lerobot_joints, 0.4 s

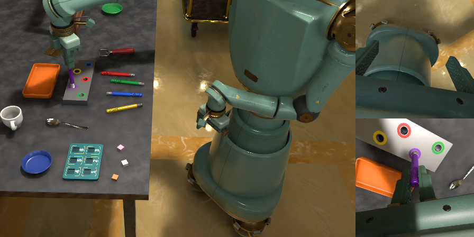R joints 81 33 -56 46 103 -118 -132, 627 -386 926, 0 0 -100, 2 100 0, 13. L joints 11 -3 -52 92 40 -117 91, 284 -22 665, 0 0 -100, 0 -100 0, 110. Torso joints 306. Camera 1046 564 1712, -49 -50 -72, -76 65 7
{"right_j1.pos": 80.6, "right_j2.pos": 33.5, "right_j3.pos": -55.9, "right_j4.pos": 46.1, "right_j5.pos": 102.6, "right_j6.pos": -118.4, "right_j7.pos": -132.0, "right_grip.pos": 12, "left_j1.pos": 10.8, "left_j2.pos": -2.7, "left_j3.pos": -51.5, "left_j4.pos": 91.7, "left_j5.pos": 39.5, "left_j6.pos": -117.2, "left_j7.pos": 90.9, "left_grip.pos": 100, "t1.pos": 306.3}

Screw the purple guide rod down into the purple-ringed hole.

{"right_j1.pos": 81.8, "right_j2.pos": 34.6, "right_j3.pos": -60.2, "right_j4.pos": 47.0, "right_j5.pos": 104.7, "right_j6.pos": -115.9, "right_j7.pos": -102.3, "right_grip.pos": 0, "left_j1.pos": 10.8, "left_j2.pos": -2.7, "left_j3.pos": -51.5, "left_j4.pos": 91.7, "left_j5.pos": 39.6, "left_j6.pos": -117.2, "left_j7.pos": 90.9, "left_grip.pos": 100, "t1.pos": 306.0}
